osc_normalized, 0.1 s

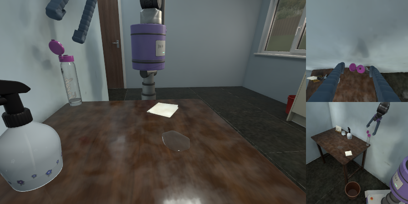R 259 -727 1044, 4 -55 -83, -56 68 -48, 118. Camera 880 -979 983, -60 71 -37, 76 65 0

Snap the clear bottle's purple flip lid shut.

[0.009, -0.004, -0.010, -0.009, 0.018, 0.016, -0.24]
